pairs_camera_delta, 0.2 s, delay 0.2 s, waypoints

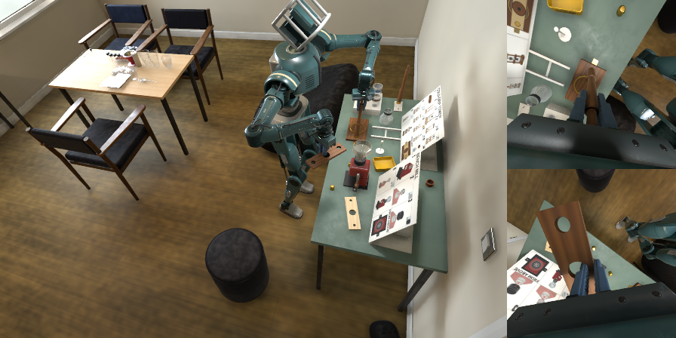R 328 -81 1501, 13 64 75, -51 -61 61, 11. L 608 -344 1809, 13 64 76, -99 0 17, 19. Base. Camera 2224, -13 -64 -76

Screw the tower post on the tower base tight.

R: position x=+0 y=+0 z=+0 grip=-11 | L: position x=+0 y=-1 z=+0 rotation rx=-0.4 ry=-1.9 rz=-2.3 grip=+11 | base forward=+0 left=+0 turn_left=+0.0
